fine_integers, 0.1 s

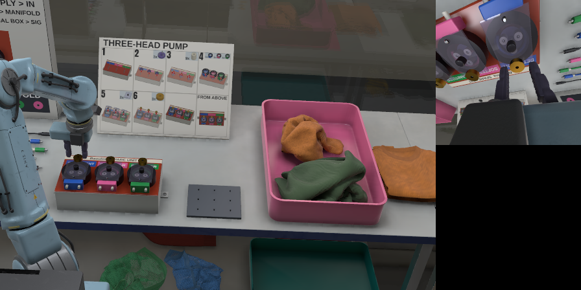R 482 0 130, 0 0 -100, 7 100 0, 32. Camera -809 -322 1177, 79 -3 -61, 1 -100 5
48224,34,13017,1139,31387,7,3227

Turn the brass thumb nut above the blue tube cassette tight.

48977,188,13009,-6444,30733,-12,3226
